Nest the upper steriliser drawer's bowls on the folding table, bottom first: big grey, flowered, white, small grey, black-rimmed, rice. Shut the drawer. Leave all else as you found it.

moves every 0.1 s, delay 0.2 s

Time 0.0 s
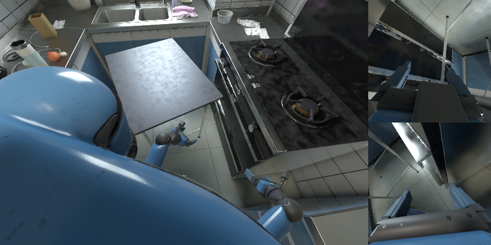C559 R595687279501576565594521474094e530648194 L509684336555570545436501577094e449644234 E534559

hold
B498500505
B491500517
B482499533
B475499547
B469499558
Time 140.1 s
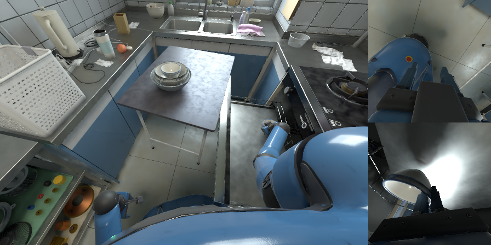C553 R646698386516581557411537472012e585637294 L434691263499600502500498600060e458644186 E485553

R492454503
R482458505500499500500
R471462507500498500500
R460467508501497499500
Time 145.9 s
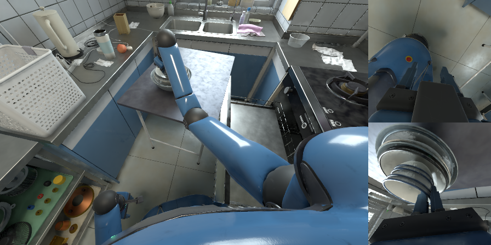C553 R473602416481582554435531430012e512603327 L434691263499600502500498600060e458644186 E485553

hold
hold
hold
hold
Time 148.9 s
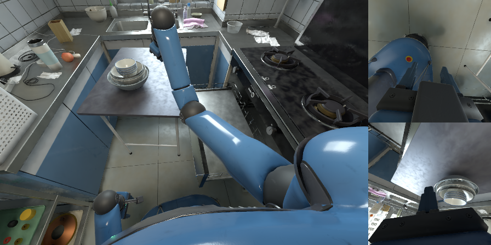C553 R473584408481582554435531430000e509596330 L434691263499600502500498600060e458644187 E485553

B487505466
B493502481
hold
hold
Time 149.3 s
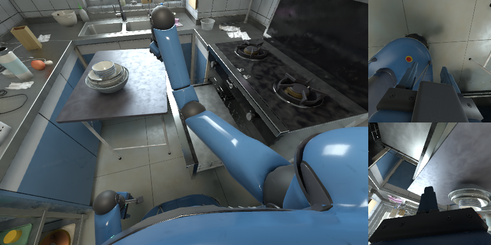C553 R473584408481582554436531430000e509596330 L434691263499600502500498600060e458644187 E485553

hold
hold
hold
hold
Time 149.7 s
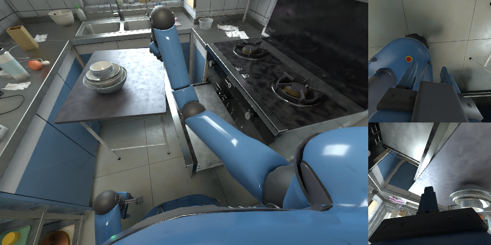C553 R473584408481582554436531430000e509596329 L434691263499600502500498600060e458644186 E485553

hold
R502512491501498498500
R503524480502495496500
R504535472503493495500
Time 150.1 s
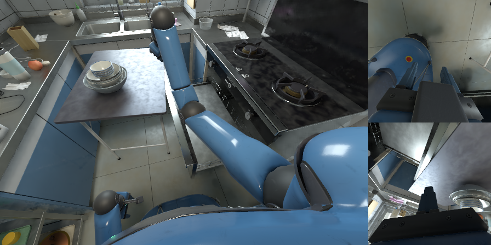C553 R473586407482582555437533430000e509598328 L434691263499600502500498600060e458644186 E485553

R505540468503492494500
R506543466503492493500
R506542466503492493500
R505542466503491493500
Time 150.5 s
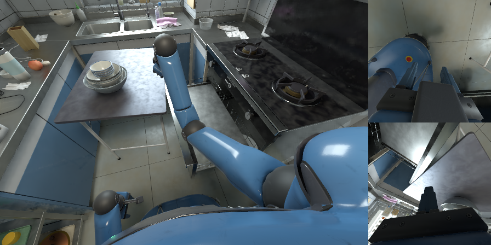C553 R475603393482581556448541425000e512618317 L434691263499600502500498600060e458644186 E485553

R505543466503491493500
R505543466503492493500
R506543466503492493500
R505543467502492493500
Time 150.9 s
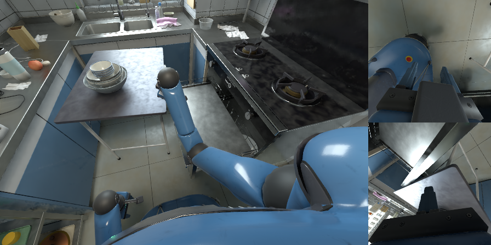C553 R477622378483579558463550421000e517635300 L434691263499600502500498600060e458644186 E485553

R504543470502493494500
R503541479502495496500
R501540488501497497500
R499540494
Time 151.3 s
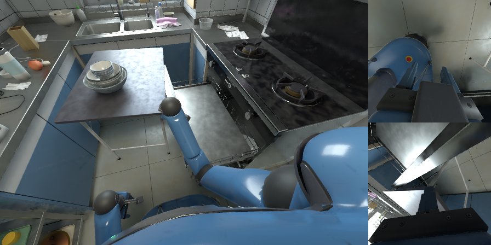C553 R479641366484579560476555420000e526647283 L434691263499600502500498600060e458644186 E485553

R498540498
R498534499
R498527499
R499515499
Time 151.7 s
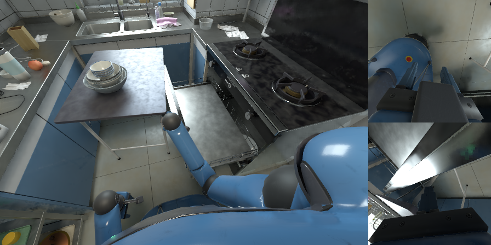C553 R479657364485579559478556420000e532650275 L434691263499600502500498600060e458644186 E485553

hold
R500500500
hold
R502500501
R509500502
R516500504
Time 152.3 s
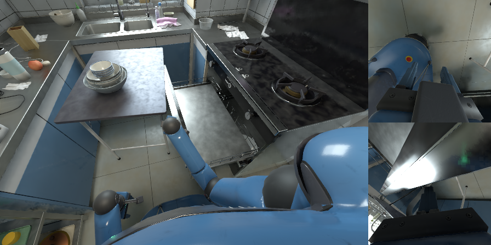C553 R478661364484579559478556420000e533651274 L434691263499600502500498600060e458644186 E485553

R521499506
R525499507
R538499511500502499500
R547499514501504498500
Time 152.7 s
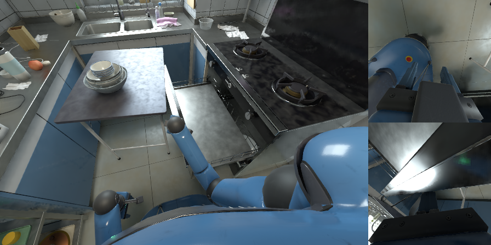C553 R485662366484579559478556420000e537652273 L434691263500600502500498600060e458644186 E485553

R552499515501507497500
R553499515501510495500
R553499515501511494500
R554499514501511494500
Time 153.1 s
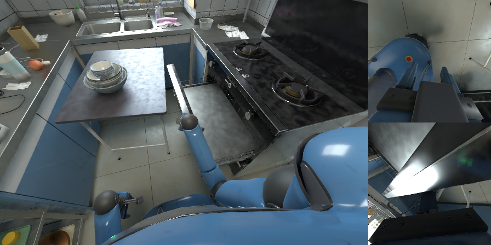C553 R504662371490579560474556422000e541652272 L434691263500600502500498600060e458644186 E485553

R554498514500511494500
R554498513500511494500
R554498512500512494500
R554498512499512493500
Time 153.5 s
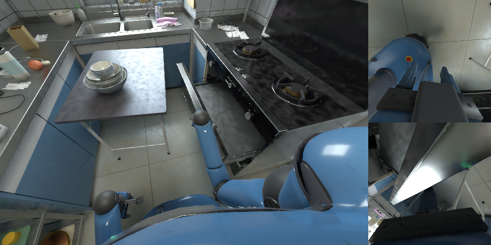C553 R529662377507579560466559426000e544652274 L434691263500600502500498600060e458644186 E485553

R554498511499512493500
R554497511499511494500
R554498510498511494500
R553498510498511495500
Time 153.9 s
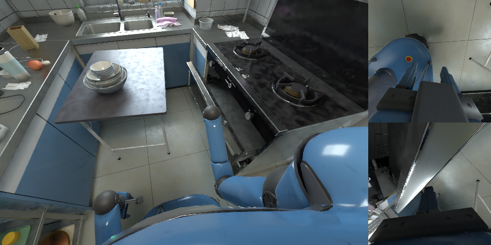C553 R550662383522579557460560431000e547651279 L434691263500600502500498600060e458644186 E485553

R546498508499509496500
R537498506499506496500
R527498504499504497500
R520498503
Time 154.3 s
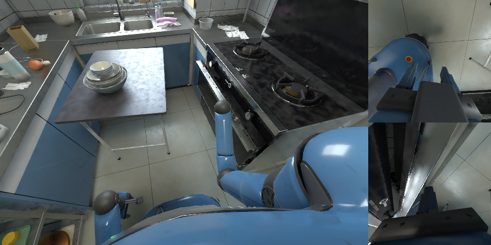C553 R567662387531579552456561434000e550649284 L434691263500600502500498600060e458644186 E485553

R516499503
R515499503
R515499503
R513499503500501499500
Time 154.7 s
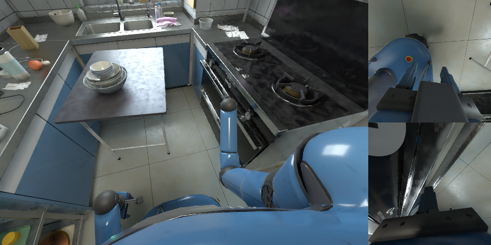C553 R575662389534579551455561435000e552649286 L434691263500600502500498600060e458644186 E485553

R507499502
hold
R505499502
hold
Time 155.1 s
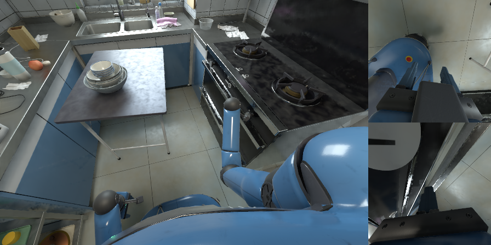C553 R579662389534579550455561435000e553648287 L434691263500600502500498600060e458644186 E485553

R502498502 L500499503501500500500
R491495499 L500497515505501499500
R477489497 L499495530510502497500
R465480498504500498500 L496490544515503496500
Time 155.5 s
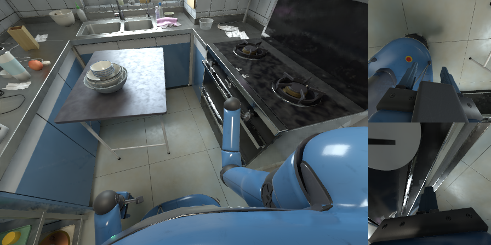C553 R578661389534579550455561435000e552648287 L434691264500600503501497600060e458644187 E485553

R461470503509499497510 L494486552519504496500
R462462509513498497507 L491482554520504496500
R466456513515498497511 L489477554521504497500
R467453513517497497500 L487473552521503499500
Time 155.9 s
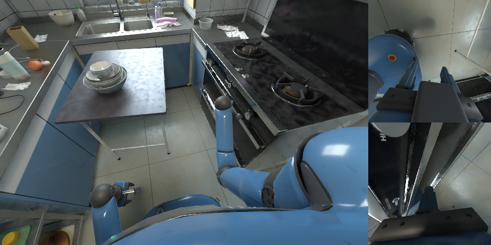C553 R563651389536573558457568441000e546648287 L432686284506596526505473596060e457649198 E485553

R466453510517497498508 L485470550521503499500
R466454506517497499500 L483467547521502500500
R466453503517497499522 L481464544521502501497
R466452500517497500500 L479461540521502502500
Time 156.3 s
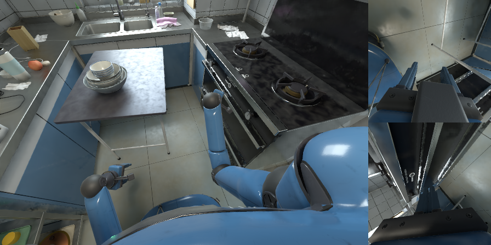C553 R548630394536555575462583458008e540647289 L426674307511583554508445583060e455652209 E485553

R465452497517496501507 L477459537521501502500
R466453493517496502500 L474461535520500502500
R467453490516496502508 L470464535519500502500
R466455487516496503500 L465471534518499500500
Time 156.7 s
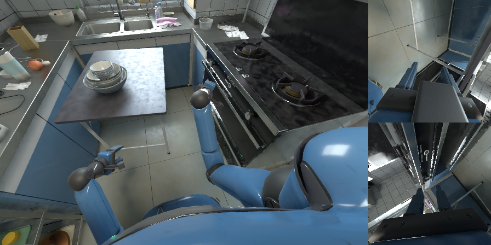C553 R533610394532534589463591479033e534646289 L417657324510563577512422562057e450654220 E485553

R464461485515496502507 L459479533517498498500
R458483487510495499500 L455483529516497498500
R452506491505494496508 L452482525515495498500
R451521492502494493500 L450481520514494498500
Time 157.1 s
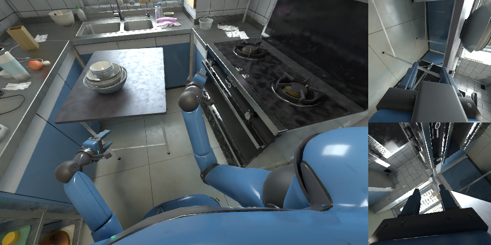C553 R517592388525514596461592497048e528645288 L400645339509540591510409539057e441654232 E485553

R452527491501494492500 L449481516513494498500
R452528489501493492500 L448481512513493498500
R452527486502492491500 L447481509512492498500
R454526483502492491500 L449482505511492498500
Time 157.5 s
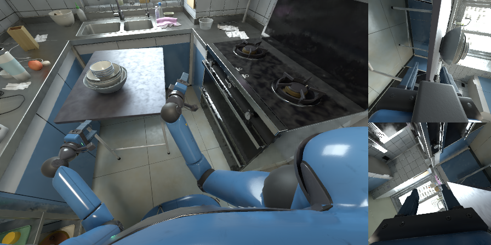C553 R495601384518509598471596497056e526648280 L378637348503520598505402520057e430652240 E485553

R455527480502491492500 L452483501510492499500
R456527478502491492500 L461486499508493499500
R457527476502491491500 L472490498506494499500
R459525475503490492500 L485495499
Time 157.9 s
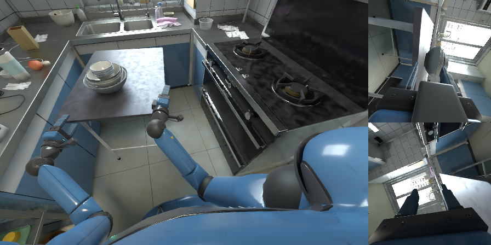C553 R475613376506504600484599497056e526649273 L356629350492504600501400504057e421649245 E485553

R464524476503490493500
R472520479502492494500
R479514484501494496500
R489507491501497498500
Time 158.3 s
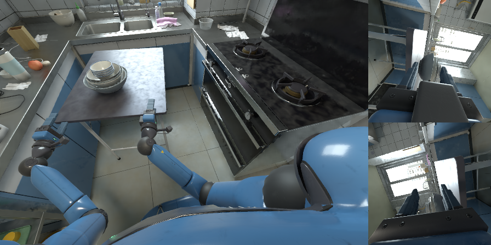C553 R458624365492500600497600500056e527651268 L351627350488500599500400500057e420649246 E485553

hold
R500500500
hold
hold
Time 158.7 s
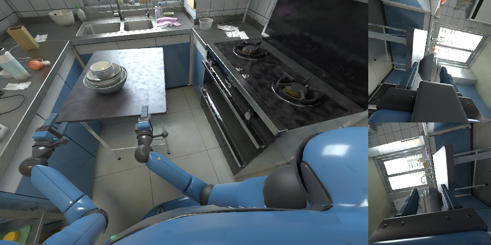C553 R454627362489499599499600501056e527651267 L351627350488500599500400500057e420649246 E485553

hold
R501499500
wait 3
R500502500 L500502499
R500509500e500509500 L500509499e500509500
R500517500e500518500 L500517500e500518500
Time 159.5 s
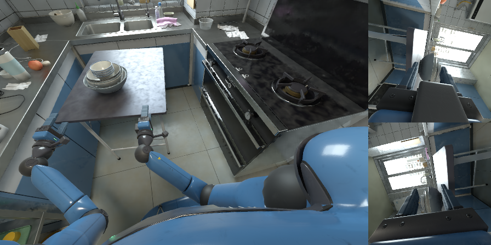C553 R454627362489499599499600501056e527651267 L351627349488500599500400500057e420649246 E485553

R500523500e501522500 L500523501e500522500
R500524500e501521499 L500524500e501521499
R500523500e501521499 L500523500e501521499
R500518500e500521500 L500518500e500521500
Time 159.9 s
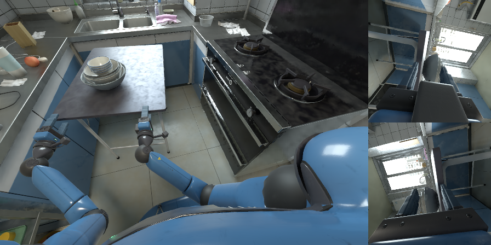C553 R454628362489499599499600501056e528651266 L351628349488500599500400500057e420649245 E485553

R500510500e499517501 L500510500e499517501
hold
hold
hold
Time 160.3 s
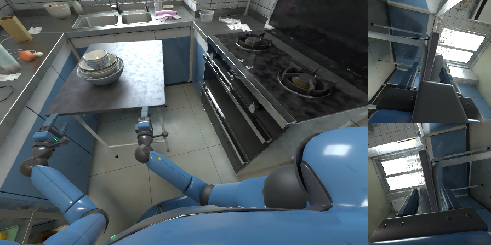C553 R454626362489499599499600501056e527651267 L351627349488500599500400500057e420649245 E485553

hold
R500501500
R499501505 L500500506
R497501515499499499500 L500499516
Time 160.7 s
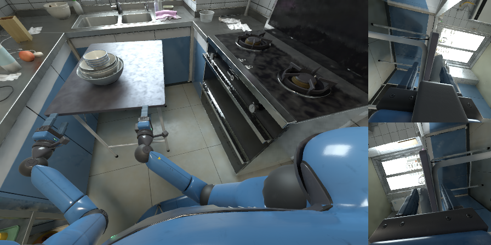C553 R454626362489499599499600501056e527651267 L351627349488500599500400500057e420649246 E485553

R496500524499499499495 L500499524500500500494
R496500528 L498500528
R496500528499500500491 L497500529500500500490
R496500528 L497499529
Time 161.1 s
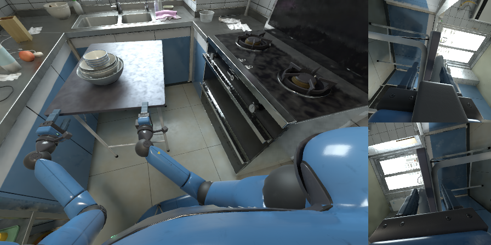C553 R452627371488500599500600500056e524649271 L350627359488500599500400500057e417647251 E485553

R497500526500500500494 L497499526500500500487
R498500522 L497500522
R498499514 L498500515
hold
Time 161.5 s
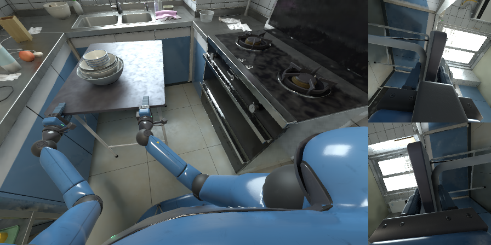C553 R451627383488500599500600500044e519646277 L349627371488500599500400500044e413643258 E485553

hold
R500500500500500500460 L501499499500500500460
R500500500500500500460 L501500500500500500460
R500500500500500500470 L500500500500500500470
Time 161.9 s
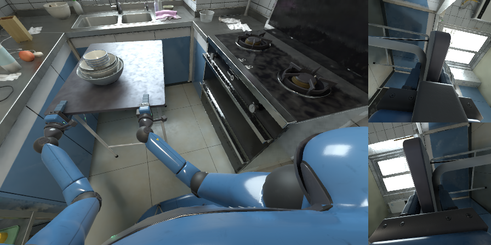C553 R450627385488500599500600500030e519646278 L349627372488500599500400500030e412642259 E485553

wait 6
R500496501501500500500 L500495502502500500500
R500490502503500500500 L500490503503500500500
R500485504504500500500 L500485504504500500500
R500480504505500500500 L500479504506500500500
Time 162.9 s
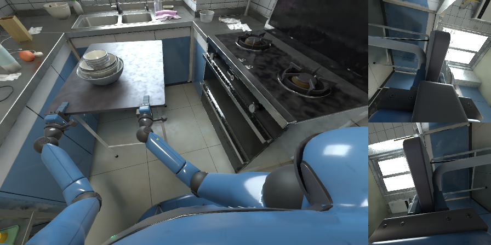C553 R451626384488500599500600500023e519646278 L349626372488500599500400500023e412642259 E485553

R499475505506500500500 L499475505507500501500
R499472505507500501500 L499472505507500501500
R500475502507500501500 L500475502
hold
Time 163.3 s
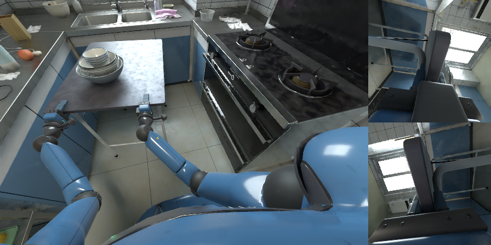C554 R451624385488499599500600501024e519645278 L349624373488498599500400498024e412641259 E485553

hold
R504481499 L504480497506499501500
R506480499505499501500 L507480496
R509480500505498501500 L510480495505498500500
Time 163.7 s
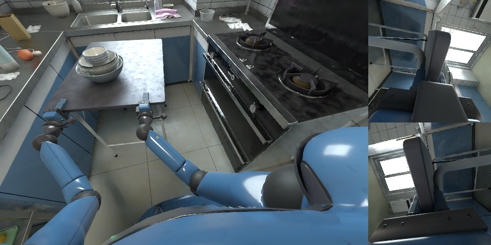C554 R451624385488498599500600502024e519645278 L350624373488498599500400498024e413641258 E485553

R511479501 L512479494505498500500
R511479500505498501500 L512478493505498501500
R511472499505498501500 L512478492505498501500
R511473499505498501500 L512478491
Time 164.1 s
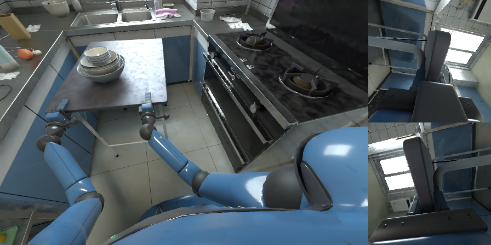C554 R455624386486497599500600503024e522646276 L353624371486497599500400497024e416643256 E485553

R512474498505498501500 L513479491505498501500
R512477497 L513478490
R512477497504499501500 L513478490505499501500
R513477497504498501500 L514479490505499501500
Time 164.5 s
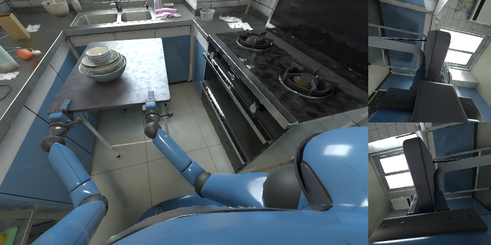C554 R458623387483497599500600503025e525647276 L357623370483497598501400497024e420645254 E485553

R514478497 L515480489504498500500
R514479498504498501500 L516480489
R515479498 L516481490505498501500
R516480498504498501500 L518481489505498501500
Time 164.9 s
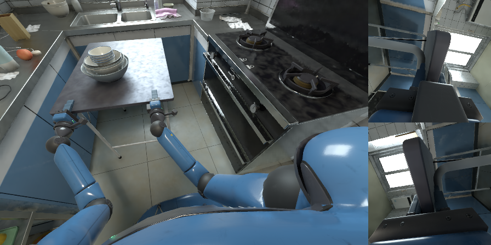C554 R463622388480496598500600504025e528648275 L362622368480497598501400497024e424647251 E485553

R517481499504498501500 L519482489504498501500
R518481500504498501500 L520482489504498501500
R518481500504498501500 L521483490504498501500
R519482501504498501500 L522484490504498501500
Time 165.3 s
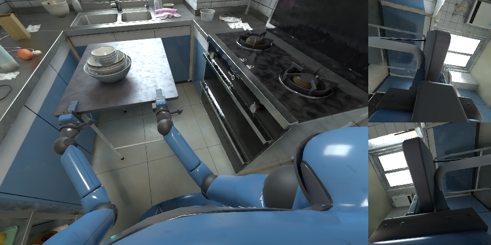C554 R469622390476496597499600504025e532650274 L369622366476497597501400497025e429650248 E485553

R520483502503498501500 L523484491504498501500
R520483503503498501500 L523485491504498501500
R520484503504498501500 L523485492504498501500
R520484503504498501500 L523486492504498501500
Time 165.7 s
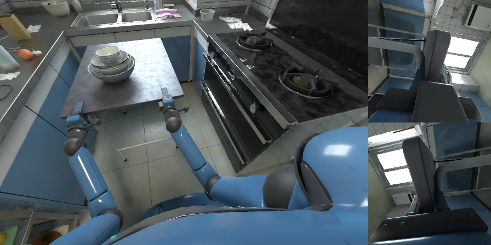C554 R476621393472497596499600503025e536650274 L377621364471497596501400497025e434652244 E485553

R520491504504498501500 L524487493504498501500
R520485505504498501500 L524487494504499501500
R520485506503498501500 L524487496504499501500
R519485507504498501500 L523487497504498501500
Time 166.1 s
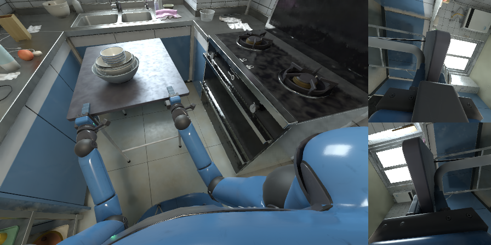C554 R483621395467496594499600504025e539651274 L386621362466496594501400496025e439653240 E485553

R519486506504498501500 L523489496503498501500
R519485505503498501500 L523488496503498501500
R519485505503498501500 L524487495504499501500
R519485505504498501500 L524487496504499501500
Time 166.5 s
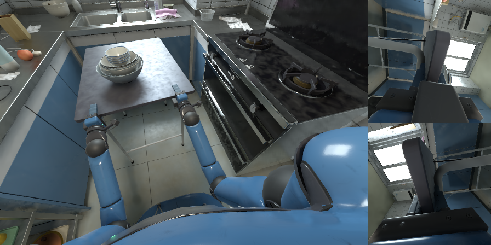C554 R490621399462497593499600503025e541651275 L395621361462497592501400497025e442654236 E485553

R519485506504498501500 L523488497504498501500
R519485507504498501500 L523488498503498501500
R519486507504498501500 L523489498503499501500
R518487507504499501500 L523490498504499501500
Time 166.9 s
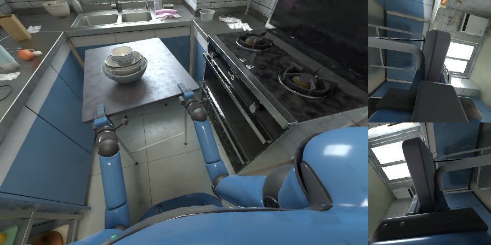C554 R497620402458496590499600503025e543651277 L404621360457496590502400497025e444654234 E485553

R518488507504499502500 L522490499504498501500
R518487508503498502500 L522489499503498501500
R517486507503498501500 L522488499503498501500
R517486507503498501500 L522489499504498502500
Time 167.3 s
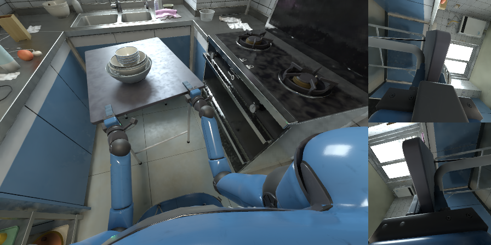C554 R504621406454496589498600503025e545650280 L413621359453496588502400497025e445654233 E485553

R517487508503498502500 L522489500504499502500
R517488508504498502500 L521490500503498501500
R516487508503498501500 L521489500503498501500
R516486508503498501500 L521489500503498502500
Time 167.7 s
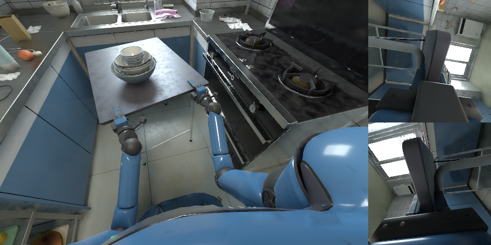C554 R510621410449496586498600504025e547649284 L422621359449496586502400496025e446654234 E485553

R516486508503498502500 L521489500503498501500
R516487508503498502500 L521490501503498501500
R516486509503498502500 L521489501503498502500
R515487509503498502500 L520490501503498502500
